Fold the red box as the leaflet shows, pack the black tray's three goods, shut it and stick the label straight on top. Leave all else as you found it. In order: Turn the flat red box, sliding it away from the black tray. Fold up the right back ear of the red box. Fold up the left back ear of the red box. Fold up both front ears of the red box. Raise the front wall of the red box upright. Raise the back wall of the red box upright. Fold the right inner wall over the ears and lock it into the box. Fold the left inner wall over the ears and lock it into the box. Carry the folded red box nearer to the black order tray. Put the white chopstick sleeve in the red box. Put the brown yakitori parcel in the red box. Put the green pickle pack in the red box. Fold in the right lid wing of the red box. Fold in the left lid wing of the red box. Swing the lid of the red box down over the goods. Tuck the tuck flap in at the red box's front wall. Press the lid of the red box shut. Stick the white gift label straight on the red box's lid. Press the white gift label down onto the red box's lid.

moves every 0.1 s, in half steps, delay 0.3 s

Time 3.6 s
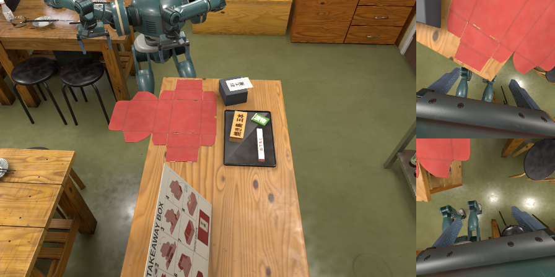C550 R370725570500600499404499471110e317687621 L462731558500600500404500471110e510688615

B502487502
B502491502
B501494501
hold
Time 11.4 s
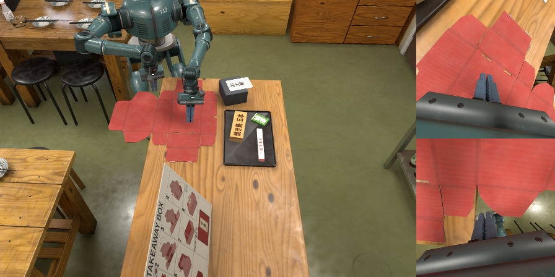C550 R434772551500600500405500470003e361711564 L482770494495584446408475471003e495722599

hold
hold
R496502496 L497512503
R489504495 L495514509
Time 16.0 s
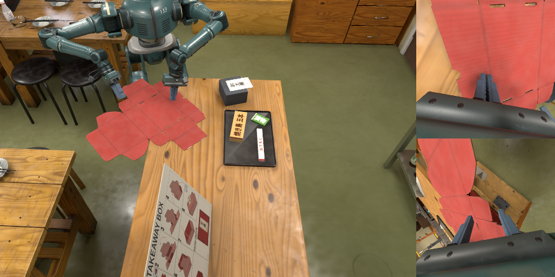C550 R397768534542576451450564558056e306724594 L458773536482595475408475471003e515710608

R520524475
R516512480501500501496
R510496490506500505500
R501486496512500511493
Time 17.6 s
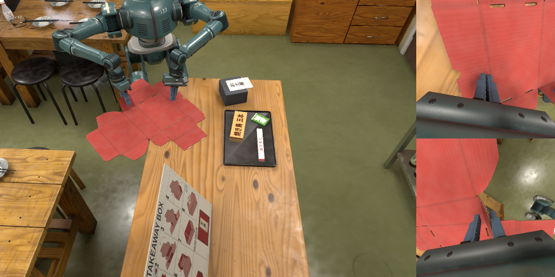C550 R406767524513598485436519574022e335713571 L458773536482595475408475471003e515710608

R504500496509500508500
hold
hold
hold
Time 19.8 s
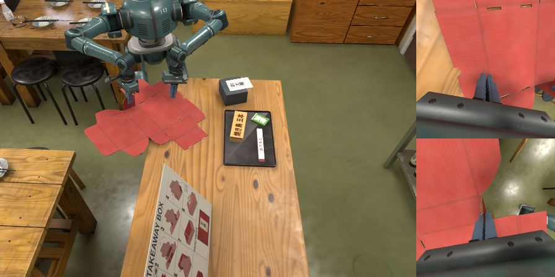C550 R409764522490599491434500575002e351708567 L459768537482596476407476471003e514708608

R507500496500470503500 L530464520506498497500
R507502496500472500500 L532464522506498497500e513476518
R507502496500472500500 L535468522504498496500e518478522
R506500497499470501500 L538472524504498496500e519480523
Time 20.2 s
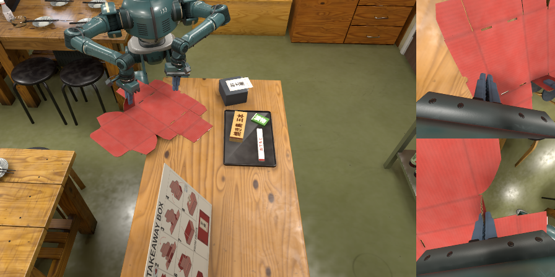C550 R409764521492599489421500562002e351708567 L463759540485596478407478470003e517703612

R506500497499470501500 L539478526504496496500
R503500497500472500500 L542482528505496494500
R506500497500472500500 L542488528507496496500
R507500498499472501500 L545492528507498496500
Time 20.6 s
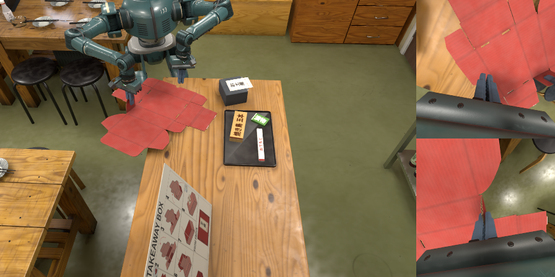C550 R411764521494599488410500544002e351709567 L470752544487597481407481468003e521699616

R510500498499470501500 L545494528507498496500
R511500500500470500500 L545494528505496494500
R513500501499472499500 L543494530505496494500
R511502502499474499500 L542496528504496496500
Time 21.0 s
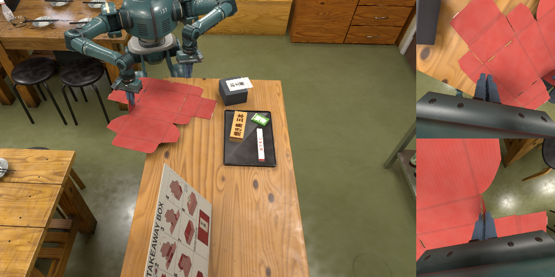C550 R412764520497599487403500524002e350709567 L479749550491598484408486464003e526697621

R507502501499482501500 L527498518
L510498507501500499500
hold
hold
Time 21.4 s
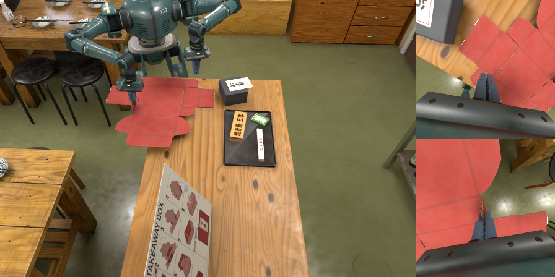C550 R414764520500599487400501504002e350710567 L488747556495599488408490462003e531697627

hold
hold
R508500497499490499500 L508508491503500500500
R518500492499480499500 L517514485504500498500
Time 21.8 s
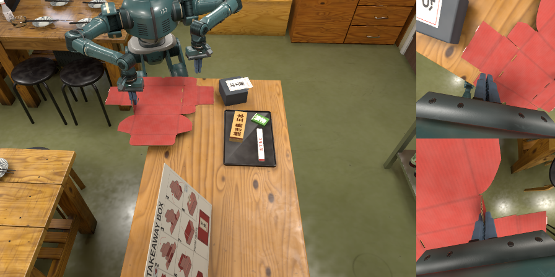C550 R415764520500599487400500500002e351710566 L490747557495599488408491462003e532697627

R525500491499474501500 L521518481504500498500
R525500491499474501500 L519518482504500498500
R527500492497474500500 L519518482504500498500
R527500492499474499500 L519518482504502498500e491506486
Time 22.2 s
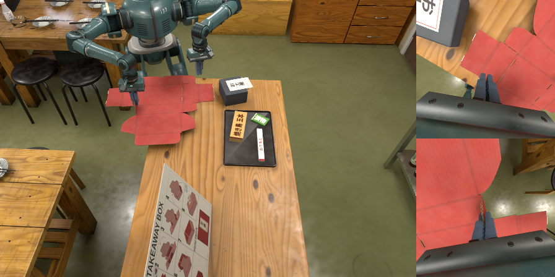C550 R417764519502599487400500491002e352711566 L492749555496599490408493461003e531698626

R530500495500476500500 L521516484504502498500e490502488
R532502495501480501500 L522516482504500498500
R534502493501486501500 L521516481503500497500
R534500490504492501500 L519518482504500496500
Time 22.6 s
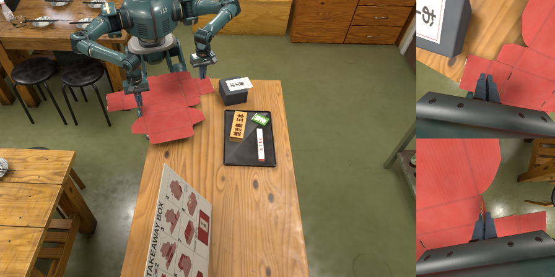C550 R423764518504599487404500472002e357711565 L496753552497600494408495462003e530700623

R532500492504496501500 L521516484506500497500
R531502493506496503500 L521516484504500498500
R521506492511498505500 L519516482504500498500
R510508493516500507500 L518516484
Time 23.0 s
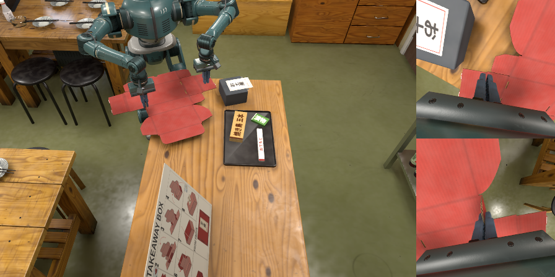C550 R430764516504599491407500463002e365712564 L500756548499600497408498462003e528701620

L511510488
L506504497501500499500
hold
R499500499501500501500
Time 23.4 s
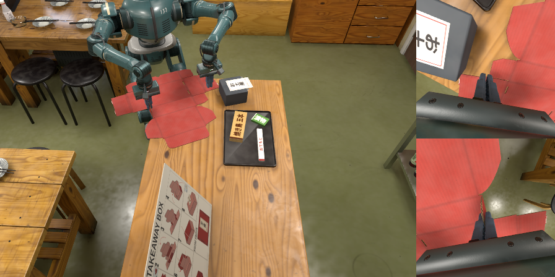C550 R433765515501600500408500462002e375714564 L504759545499600500408499462003e525704617

hold
hold
L500536500
L501572501
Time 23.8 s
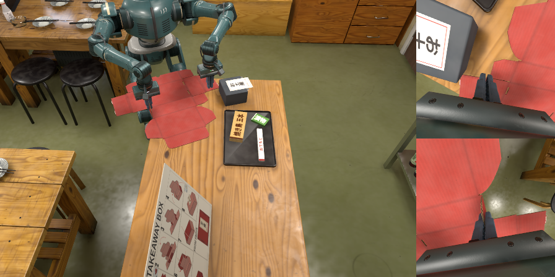C550 R433765515500600500407500462002e376714564 L504760545500600500408500462003e525704617

L502582504
L499562501
L487536496
L478512491497500500500
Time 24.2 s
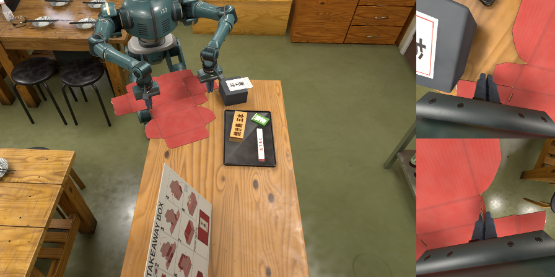C550 R433765515500600500407500462002e377714564 L505769545500600501408500462003e526708616

L477500492491500497500
L481490493483500495500
L489478498472500495500
L490470496465500497500e532470541
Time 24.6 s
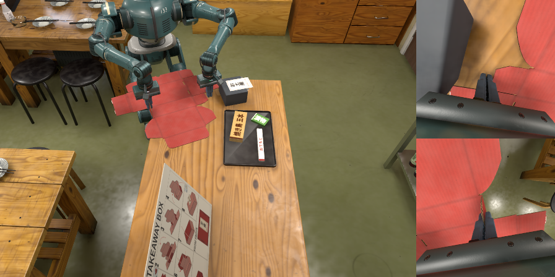C550 R433765515500600500407500462002e377714564 L503774544501600499408500461002e526711615

L487470496460498501500e535474544
L484472493461498507500e535484544
L480474492462498514500
L476476491467498521500
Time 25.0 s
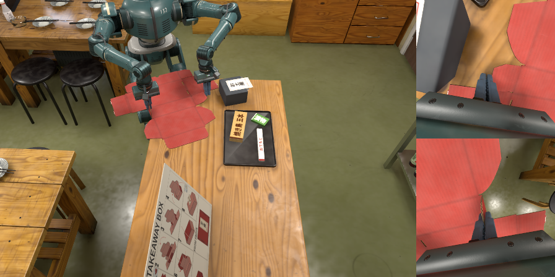C550 R432765515499600500408499462002e377714564 L501770544505598479408497461003e530707621

L467476488473498529500
L461480486481500532500
L446492479491502524500
L435498472496500513500
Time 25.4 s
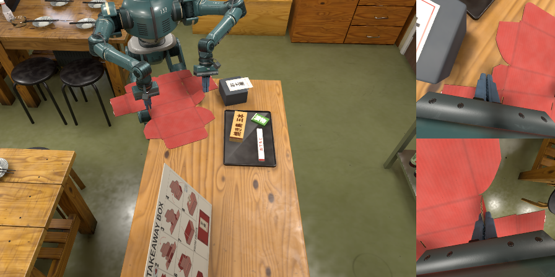C550 R432765514498600499407498462002e376714564 L499765542497589455410478462002e538706630

L427506470497500506500
L427514470
L433526472e455498452
L440534476
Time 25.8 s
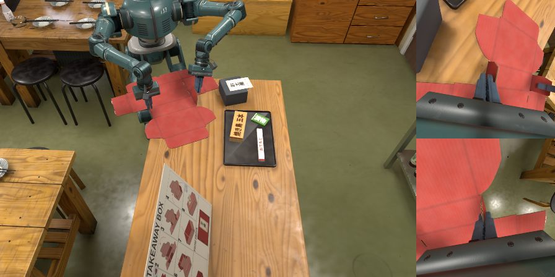C550 R433765515500600500407500462002e377714564 L487763538485585450414463464003e538708629

L458532483
L476528491
L489516495
R504500501
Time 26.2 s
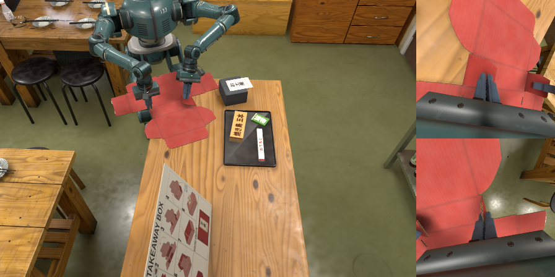C550 R433765515500600500407500462002e377714564 L474769532484585449414463464003e529708619

R511500502 L501512501
R517500505 L509512503
R529500508 L517512505
R536500512 L527512506
